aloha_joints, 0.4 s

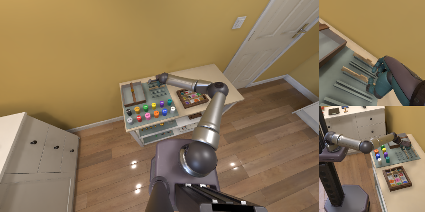R joints 23 88 74 81 -124 45 61, 689 199 75, 10 4 -99, 95 28 10, 8, tips 18 31 107, 18 63 108, 6 44 74, -10 40 66, -21 39 60. Torso joints 741. Base. Camera 11 157 811, 51 2 -86, 4 -100 0
[0.408, 1.542, 1.283, 1.420, -2.163, 0.791, 1.067, 0.08, 0.018, 0.031, 0.107, 0.018, 0.063, 0.108, 0.006, 0.044, 0.074, -0.010, 0.040, 0.066, -0.021, 0.039, 0.060, 0.741, 0.000, 0.000, 0.000]

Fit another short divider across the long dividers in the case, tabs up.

[0.359, 1.572, 1.265, 1.384, -2.225, 0.823, 1.166, 0.08, 0.018, 0.030, 0.107, 0.018, 0.063, 0.107, 0.006, 0.044, 0.074, -0.010, 0.040, 0.066, -0.022, 0.039, 0.059, 0.741, 0.000, 0.000, 0.000]
